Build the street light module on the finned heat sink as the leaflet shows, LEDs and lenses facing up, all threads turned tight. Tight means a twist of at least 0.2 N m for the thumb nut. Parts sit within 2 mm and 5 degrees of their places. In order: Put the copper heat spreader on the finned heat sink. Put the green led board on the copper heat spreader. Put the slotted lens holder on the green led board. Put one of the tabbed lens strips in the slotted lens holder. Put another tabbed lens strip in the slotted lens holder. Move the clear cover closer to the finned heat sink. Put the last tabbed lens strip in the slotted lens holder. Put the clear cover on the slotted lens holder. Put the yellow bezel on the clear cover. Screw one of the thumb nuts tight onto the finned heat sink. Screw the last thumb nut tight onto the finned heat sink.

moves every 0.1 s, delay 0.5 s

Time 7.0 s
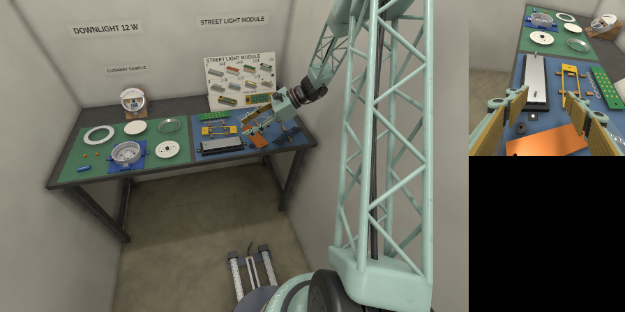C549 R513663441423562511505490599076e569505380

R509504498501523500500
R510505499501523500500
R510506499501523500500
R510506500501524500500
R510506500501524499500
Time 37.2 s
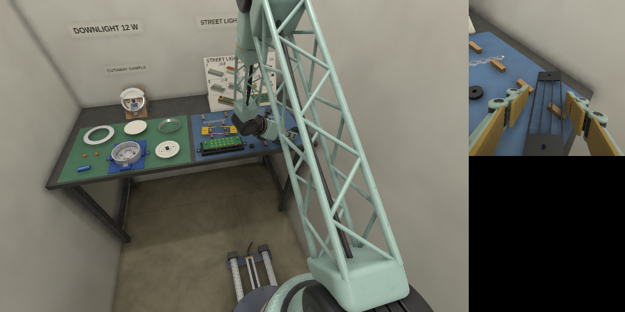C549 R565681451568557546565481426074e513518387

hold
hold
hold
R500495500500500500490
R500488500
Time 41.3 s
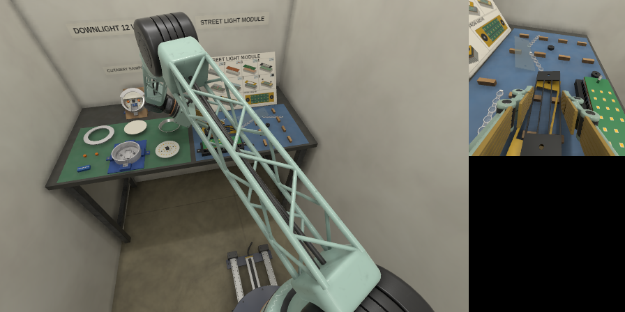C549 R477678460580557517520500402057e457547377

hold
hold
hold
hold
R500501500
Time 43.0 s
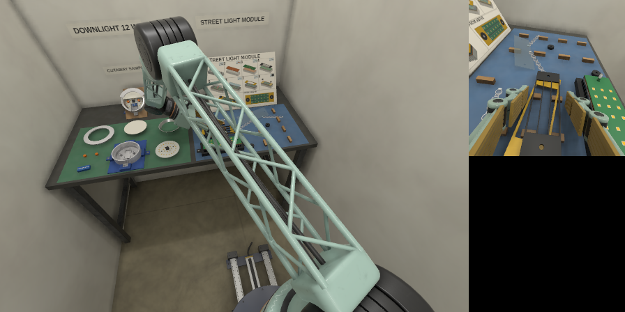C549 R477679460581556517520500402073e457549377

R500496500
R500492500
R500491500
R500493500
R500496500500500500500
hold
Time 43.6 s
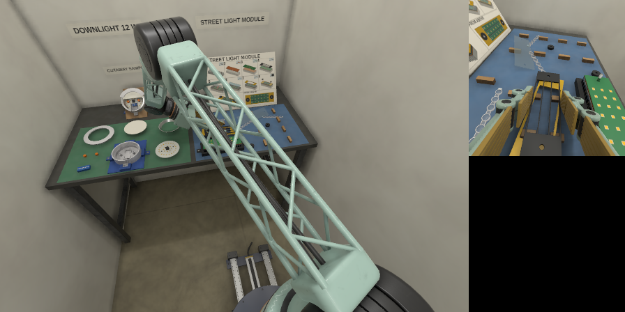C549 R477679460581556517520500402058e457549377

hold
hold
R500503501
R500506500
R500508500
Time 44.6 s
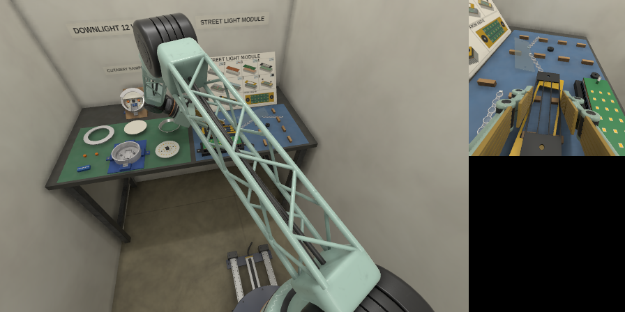C549 R477678460581556517520500402058e457548377

R500499500
R500498500
R500498500
R500499500500500500484
hold
hold
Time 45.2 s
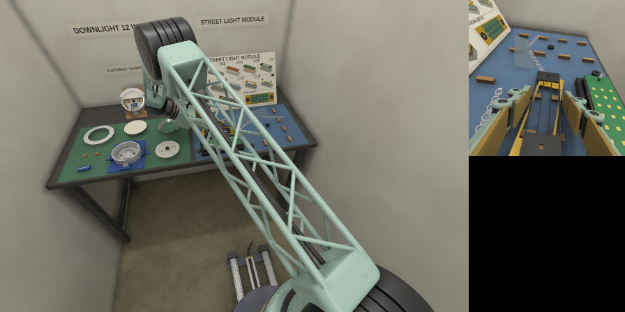C549 R477680460581556517520500402066e457549377

hold
hold
hold
hold
R500497500500500500490
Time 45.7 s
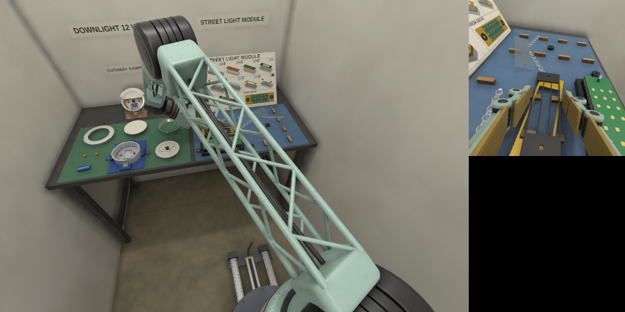C549 R477679460581556517520500402059e457549377

R500494500
R500492500
R500492500
R500494500
hold
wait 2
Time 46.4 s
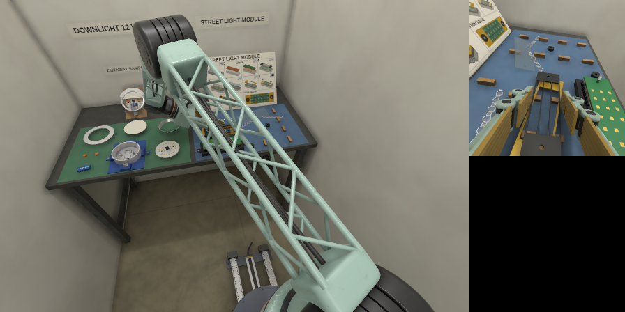C549 R477677460581556517520500402057e457547376

R500493500
R500486499
R499478496
R500474491
R501474475
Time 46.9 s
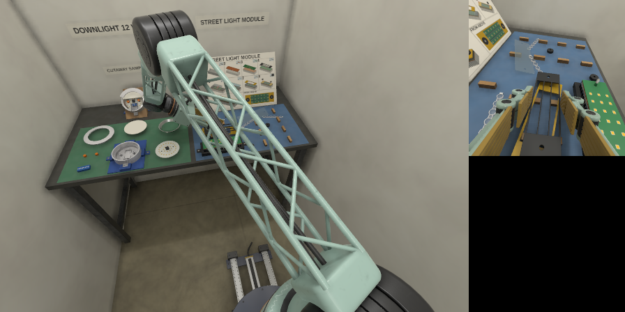C549 R477675460581556517520500402057e457546376

R502478459
R501485450
R502493450
R502504459
R502512471
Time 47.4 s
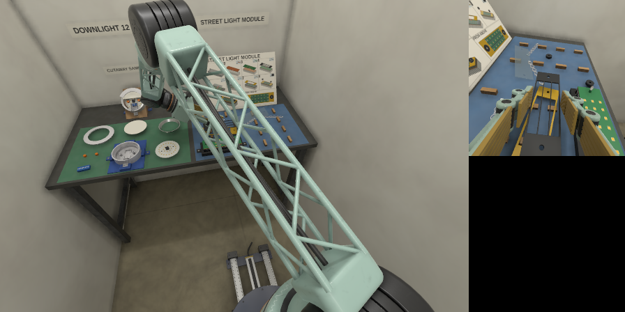C549 R477666457581556518521501402057e458535371

R501514485
R500512495
R500507500
R500503500
hold
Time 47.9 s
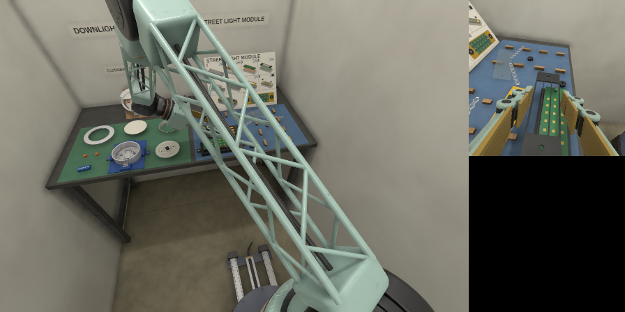C549 R478662434581556520522502403057e455522361

hold
hold
hold
hold
R500501500
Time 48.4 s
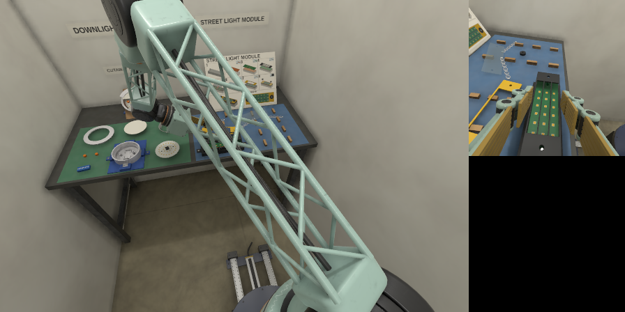C549 R478666431581556517520500402057e454524362

R500503500
R500504500
R500504500
R500504500
R500505500
R500505500
R500505500
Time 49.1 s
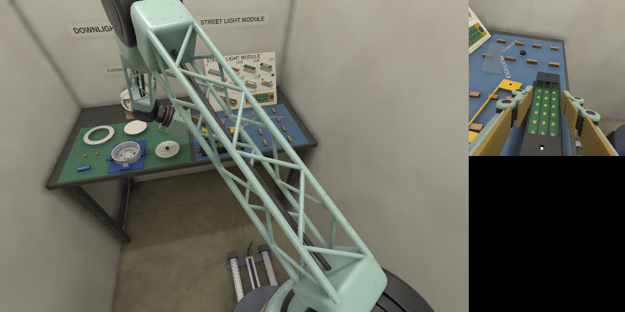C549 R478667431581556517520500402057e454525362

R500504500
hold
R500501499
hold
R500500500
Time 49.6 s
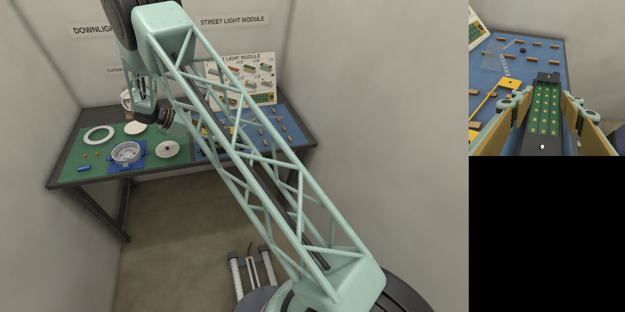C549 R478670431581556517520500402057e453527363

hold
R500502500
R500504500
R500505500
R500504500
hold
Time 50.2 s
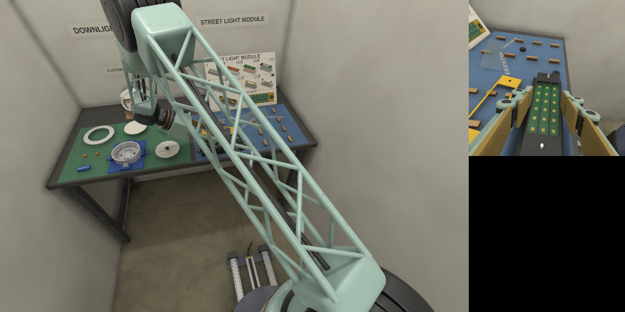C549 R478670431581556517520500402057e453527363

hold
R500501500
hold
hold
hold
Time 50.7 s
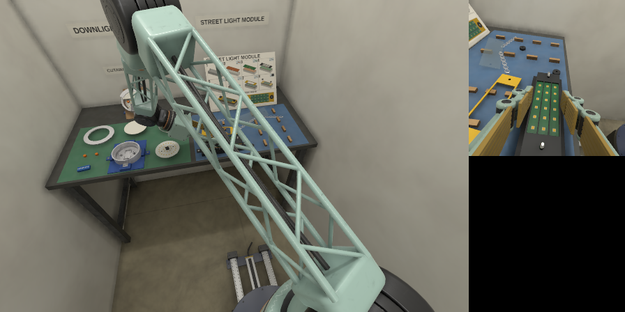C549 R478672431581556517520500402057e453529364

R500501500500500500516
hold
hold
hold
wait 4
R500494500
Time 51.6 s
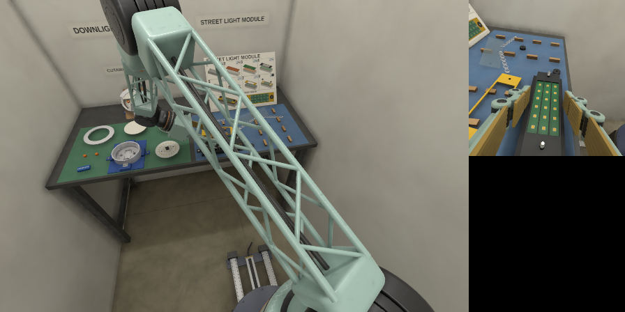C549 R478672431581556517520500402074e453529364

R500488501499500501460
R498485508498500507460
R496488519497500513460
R494492534496500520460
R491498547495499525500
R490501555494499528500
R489504557495499529500
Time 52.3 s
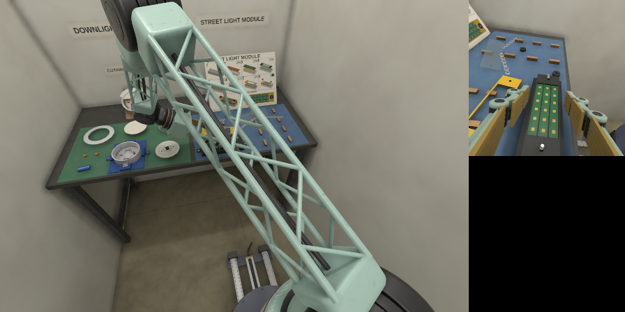C549 R478669432579559516521500402061e455525363

R489507558495499529500
R489509557496499529500
R490512553497498527500
R492512547497498525500
R493514536498499522500
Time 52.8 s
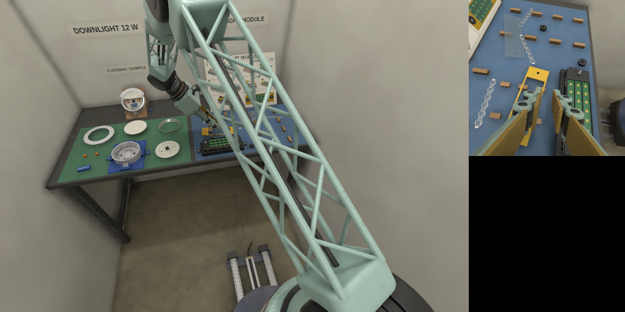C549 R473667455549587509521498402021e476516371

R495515527499499518500
R497513515500499511500
R499510507
R499507502
hold
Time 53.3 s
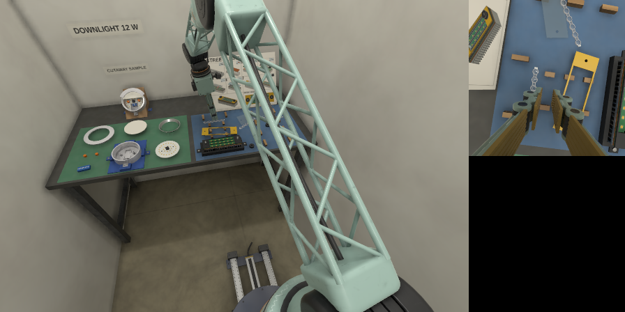C549 R468673480509600500522498403021e495527386

hold
hold
hold
hold
R500501500
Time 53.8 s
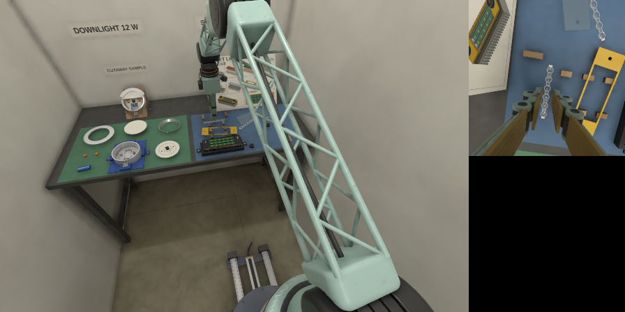C549 R467678485500600499523499403021e499531390

R500503500
R500505500
R500505500
R500505500
R500505500
R500506500500501501500
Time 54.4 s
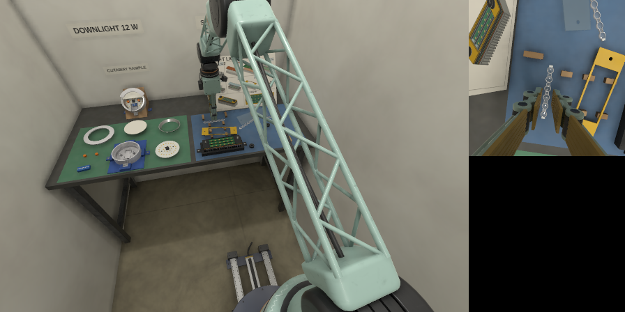C549 R467678485500600500523500403021e499531390

R500505499
R501505499500500500500
R500505500
R500505501
R500505500
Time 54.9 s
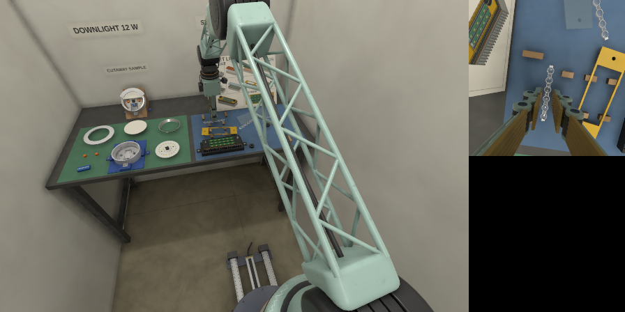C549 R467681485500600500523500403021e499533391

hold
R500500500
hold
hold
hold
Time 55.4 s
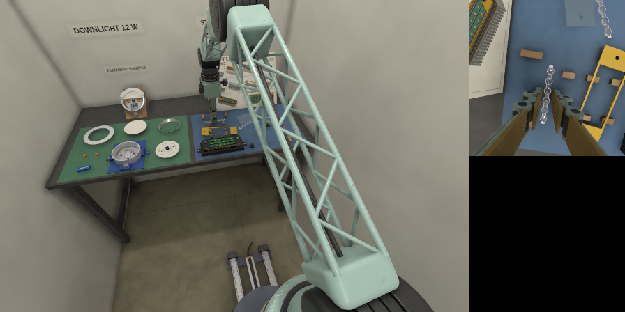C549 R467683485499600500523500403021e499534391

hold
hold
R500501500500500500491
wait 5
R500501500500500500496
hold
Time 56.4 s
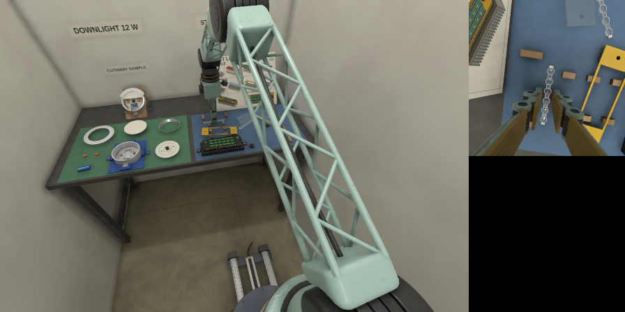C549 R467683485499600500523500403016e499534391

hold
R500494500
R500488499
R501480497
R502477492
R505476479
R509479464
R512483453499501500500
R513485449
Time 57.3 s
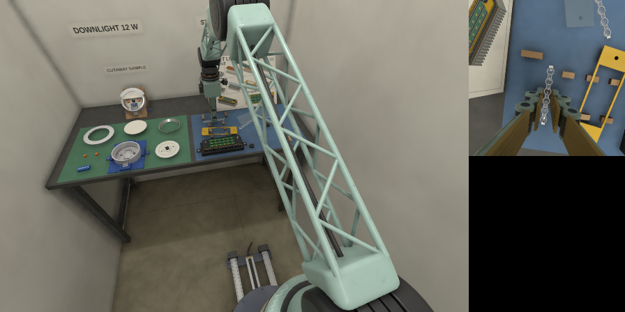C549 R467680484499600500523500403014e499530390

R513488448
R514490447
R514493446497501499500
R513495447
R512498450
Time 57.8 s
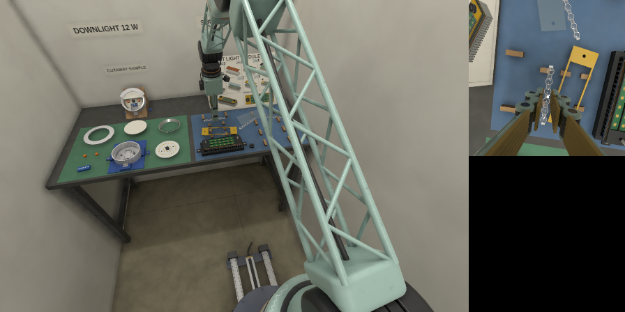C549 R471670468498600502522503402014e502508378

R511501456
R508507467
R505512479
R502515490
R501512497
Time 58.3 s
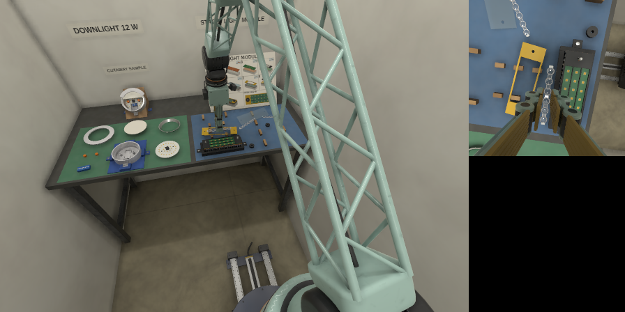C549 R479665440498600502521503402014e506490364

R500506501
hold
hold
hold
hold
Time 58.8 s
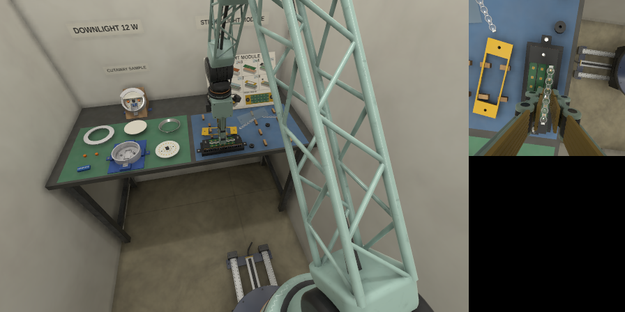C549 R482670427499600500521500402014e505489363

hold
R499501500
R499502500
R500503500
R500504500
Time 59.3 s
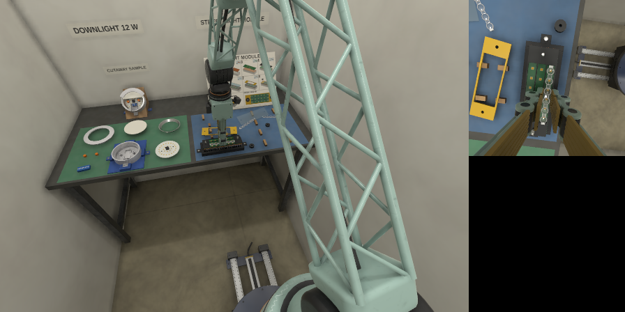C549 R482671427499600500521500402014e505490363

R500504500
R500504500
R500500500
hold
hold
hold
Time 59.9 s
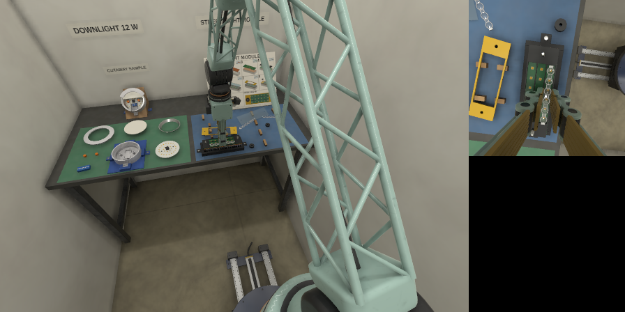C549 R482672427499600500521500402014e505491364

hold
hold
R500500500500500500510
R500500500500500500506
hold
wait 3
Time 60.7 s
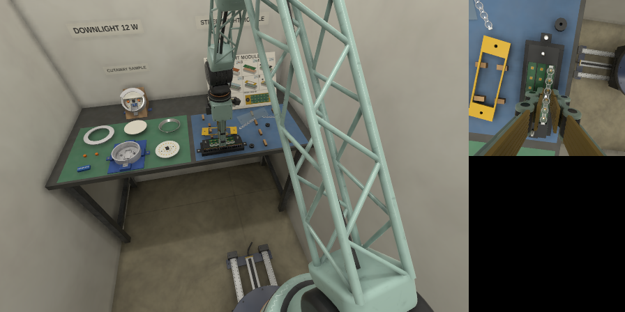C549 R482672427499600500521500402014e505491364

R500495500
R501489501
R505485507500497500500
R509487516500493499500
R516492528500489499500
R521497538500487498500
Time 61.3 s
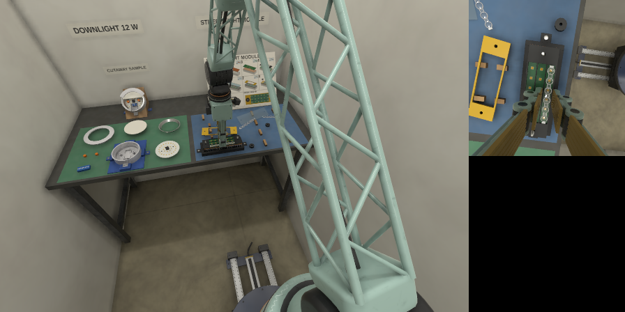C549 R482672427499600500521500402021e505490363

R526502544501486498500
R526505545501485499500
R527507546502486499500
R526509545502486498500
R523512541503487498500
